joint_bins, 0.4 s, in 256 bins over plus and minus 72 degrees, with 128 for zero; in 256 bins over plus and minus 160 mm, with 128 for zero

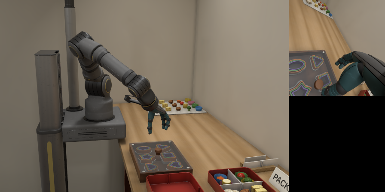R joints 121 38 62 105 5 59 -97, 270 -311 143, 0 2 -100, 86 51 1, 63, tips 13 1 105, 18 78 105, 3 77 105. Torso joints 589. Base. Camera 9 -1390 547, 18 95 -24, 98 -19 1

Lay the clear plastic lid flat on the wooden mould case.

151 112 144 144 139 129 120 201 128 128 128 128 128 128 128 128 128 128 128 128 128
